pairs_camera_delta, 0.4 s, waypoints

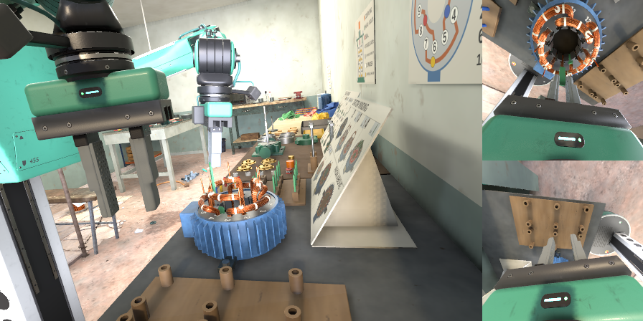R -113 40 281, 14 96 23, -99 14 -1, 32. L -57 -1 592, -2 98 19, 29 19 -94, 14. Base. Camera 1122, -13 -96 -23

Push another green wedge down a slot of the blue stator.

R: position x=-1 y=+0 z=-1 rotation rx=+0.5 ry=+0.3 rz=-0.1 | L: position x=+3 y=+20 z=+5 rotation rx=+0.3 ry=+0.6 rz=+0.1 grip=-14 | base forward=+0 left=-1 turn_left=+0.0
